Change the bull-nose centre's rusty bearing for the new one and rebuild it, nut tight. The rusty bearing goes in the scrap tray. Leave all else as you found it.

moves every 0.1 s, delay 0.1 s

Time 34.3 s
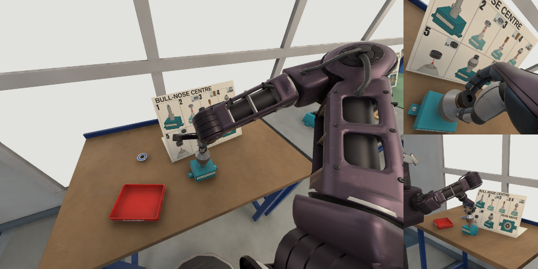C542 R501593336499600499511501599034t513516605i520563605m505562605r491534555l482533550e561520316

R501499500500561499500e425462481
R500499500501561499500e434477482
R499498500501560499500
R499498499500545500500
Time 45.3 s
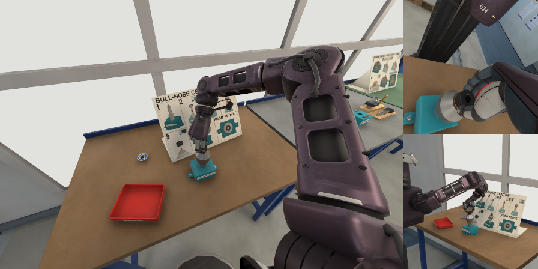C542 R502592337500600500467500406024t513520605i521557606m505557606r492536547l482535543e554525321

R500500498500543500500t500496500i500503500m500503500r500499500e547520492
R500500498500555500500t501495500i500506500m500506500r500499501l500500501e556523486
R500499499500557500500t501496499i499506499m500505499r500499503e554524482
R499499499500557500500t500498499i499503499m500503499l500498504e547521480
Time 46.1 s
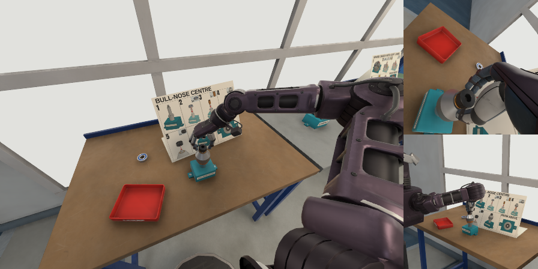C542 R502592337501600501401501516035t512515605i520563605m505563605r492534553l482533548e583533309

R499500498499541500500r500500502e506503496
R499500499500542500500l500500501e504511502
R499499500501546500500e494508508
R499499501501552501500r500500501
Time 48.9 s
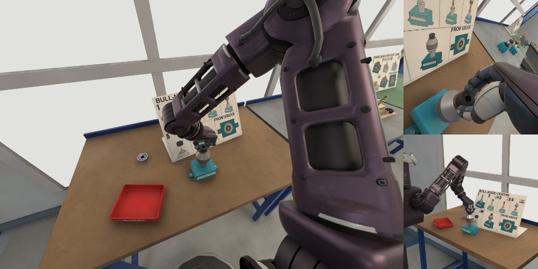C542 R502592337500600500561500580024t514520604i519557605m505557605r492534553l483533548e537503308

R499499498500443500500t499512497i500494498m500494498r500500498l500500498e571526512
R499500499500443501500i499493498m500493498r500500498e582546515
R499500499500444501500r500500498l500500498e583559509
R499499498500444501500t499512497i499494499r500500498e576564499
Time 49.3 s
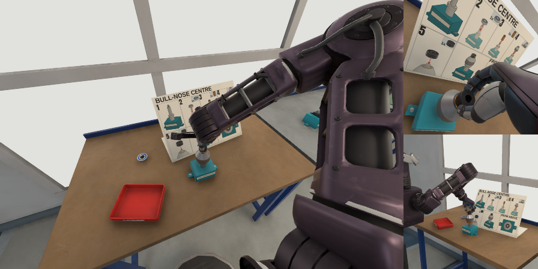C542 R501592337500600499485501599024t513521604i520557605m505557605r492533551l482533546e566518312

R499499499501444501500r500500498l500501498e562563492
R500500499501445500500
R500500499500447500500
R500499500500450500500r500501499l500501499e514517494
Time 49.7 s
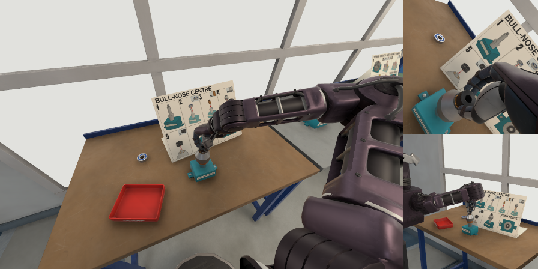C542 R501592336501600500421501561024t512521604i520557605m505558605r492533549l482534544e584535309

R499498500500464501500
R500496500500482501500
R499496499e502506500
R499497499500499500500t501512497r499501499l500501499
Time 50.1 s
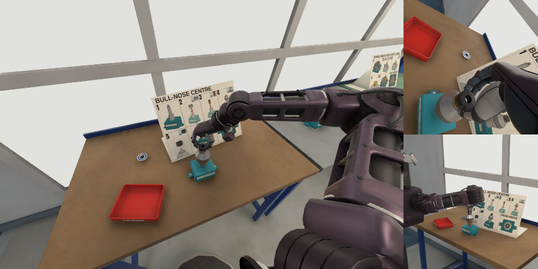C542 R502590337500600500405500532024t512521604i520557605m506558605r492534548l482534543e586539309

hold
hold
hold
R499491499
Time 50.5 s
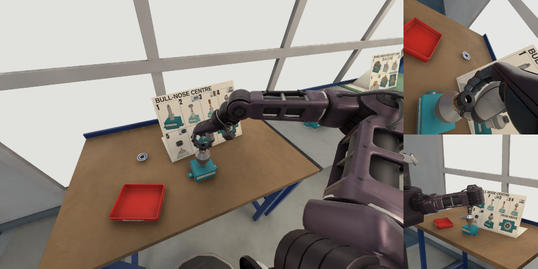C542 R502590337500600500405500532024t512521604i520557605m506557605r491535547l482535543e586540309

R499482498500499500500
R496479493500497500500
R492484487500496500500
R485496478500495500500
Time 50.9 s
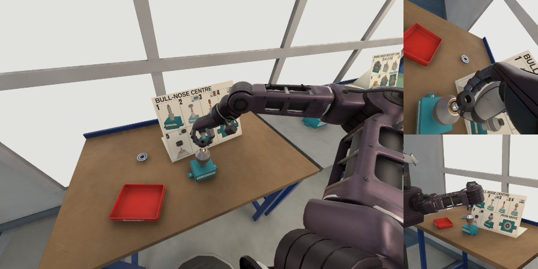C542 R500584334500600500404500529024t512521604i520557605m505557605r491535547l482535543e586538308

R480510470500494500500
R477520464500493500500e485496510
R475525461500492500500e481496513
R476530462500492500500
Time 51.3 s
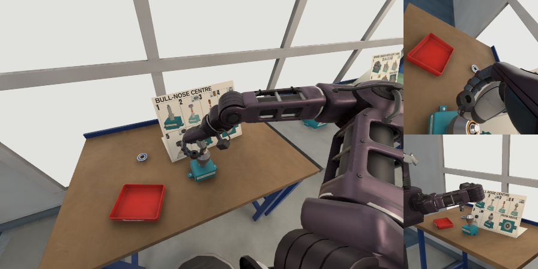C542 R493589323500600500402500521024t512521604i520557605m505557605r491535547l482535543e582536311

R478535466500492500500
R482541473500492500500
R486546479499491500500
R491550485499491500500
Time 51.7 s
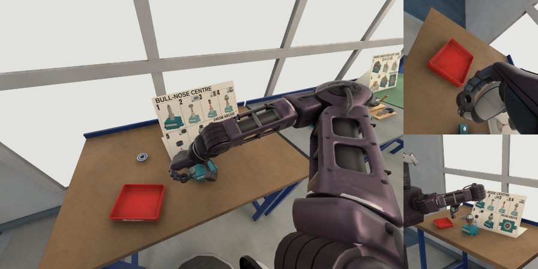C542 R485607310500600500400500508024t512521604i520557605m505557605r491535547l482535543e570542320

R495550491500492501500e487533510
R498545495501494501500e492528507
R499536498501495500500e493524504
R500525499e497518502
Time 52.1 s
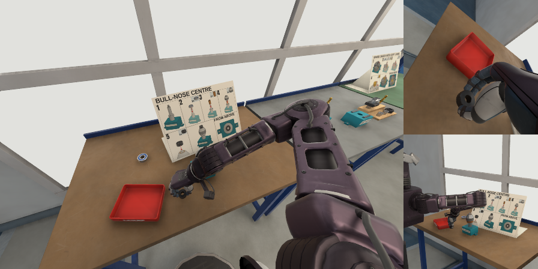C542 R483624307500600500400500499024t512521604i520557605m505557605r491535547l482535543e566552323

R500517499e499512501
R499507500e500504501
R499503499
hold
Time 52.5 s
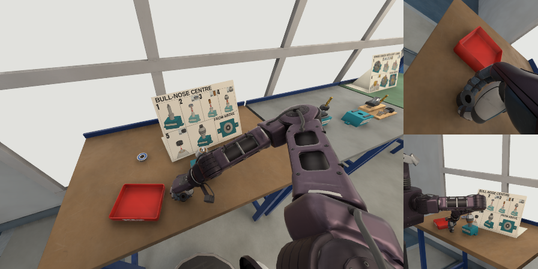C542 R483629308500600501400500497024t512521604i520557605m505557605r491535547l482535543e565556324

hold
Rt501506499i500497500m500496499
Rt500501500i500500501m500499500
Rt500498500i500502500m500502500
R500498499t500496500i500504500m500504500
R500490499t500490500i500511500m500512500r500500501l500500501
R500480500t500480500i500521500m500522500l501497503
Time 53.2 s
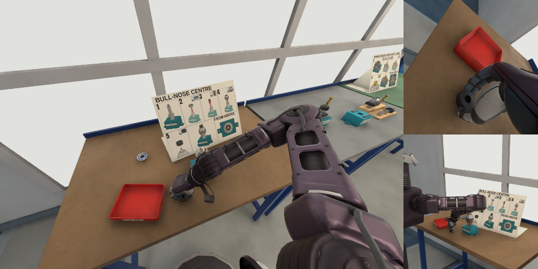C542 R484628307500600500400500498030t512517604i520560605m505560605r491535547l482535543e565556324

R500466502t500483500m500518500r500499505l500499503
R502456504r500499504l500498505
R507451511
R512451518r500500502l501499503
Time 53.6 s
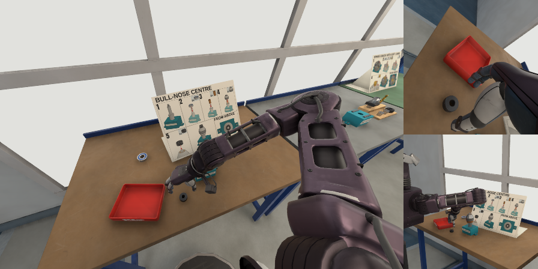C542 R484614309500600501400500498067t512500605i520579605m506580605r491534552l482533547e567546322

R516455527
R520460532r500500502l501500502
R522464536
R523466536r500500502
